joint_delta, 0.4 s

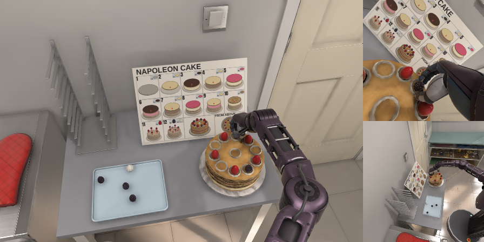R joints 87 40 -95 54 96 -46 -6, 674 -258 920, 1 0 -100, 95 32 1, 25, tips 12 20 105, 20 58 105, 6 57 105, -8 35 51, -18 34 46. Torso joints 631. Base. Camera 43 -89 1721, 65 3 -76, 3 -100 -1

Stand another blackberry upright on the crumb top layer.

R511501502504499488504501t500500500i500501500m500502500r499500503l500500501 B500500500
